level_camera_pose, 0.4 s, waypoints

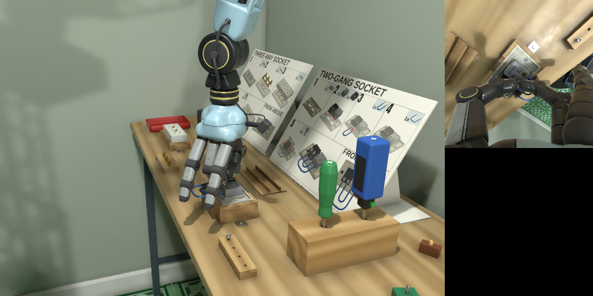R 4 382 822, 0 100 0, -51 1 -86, 2, tips 0 -15 158, 30 108 169, 0 10 161, -30 108 169. Camera 459, 0 35 94, 100 0 0
R501595455500600500449501414002t500500500i500500500m500500500r500500500

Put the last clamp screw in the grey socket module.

R501595455500600500449501414009t500496500i500508494m500505500r500508494
